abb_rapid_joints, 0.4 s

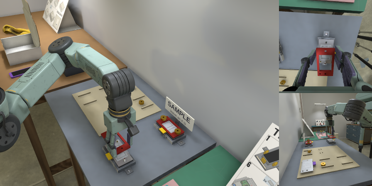R joints -25 101 73 126 71 97 -2, 503 -233 82, 0 1 -100, -98 21 1, 55. Torso joints 579. Base. Camera 165 -621 673, 59 54 -59, 68 -73 1
MoveAbsJ [-25.1,101.1,73.5,126.5,70.8,96.8,-2.1], vmax, fine, tool0;
g_MoveTo 55.4;
Set_torso [579.0];
Set_base [0.0,0.0,0.0];

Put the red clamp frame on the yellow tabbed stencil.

MoveAbsJ [-22.5,100.0,76.2,126.9,73.7,94.7,-1.7], vmax, fine, tool0;
g_MoveTo 45.7;
